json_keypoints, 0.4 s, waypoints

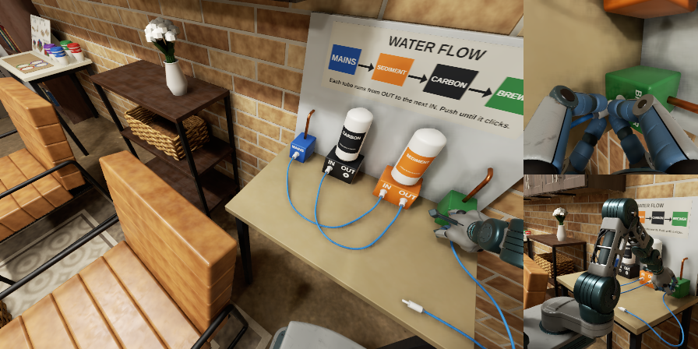R 604 -166 57, 67 -10 -74, 41 -78 47, 9, tips 0 -19 156, 8 0 157, 0 9 157, -21 0 156. Base. Camera 11 200 657, 62 32 -72, 46 -89 0
{"arm": {"points": [524.4, -154.3, 145.5, 598.4, -154.5, 49.9, 610.5, -177.4, 63.8], "thumb": [0.0, -19.0, 155.8], "index": [7.7, 0.0, 156.7], "middle": [0.0, 9.4, 156.8], "ring": [-21.0, 0.0, 155.7]}, "base": [0.0, 0.0, 0.000]}

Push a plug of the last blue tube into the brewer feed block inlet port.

{"arm": {"points": [533.3, -156.1, 145.4, 609.2, -160.0, 52.0, 617.5, -175.6, 61.5], "thumb": [0.0, -4.4, 148.5], "index": [-19.6, 0.0, 137.2], "middle": [0.0, -18.5, 137.4], "ring": [6.9, 2.0, 138.9]}, "base": [-0.1, 0.0, 0.000]}
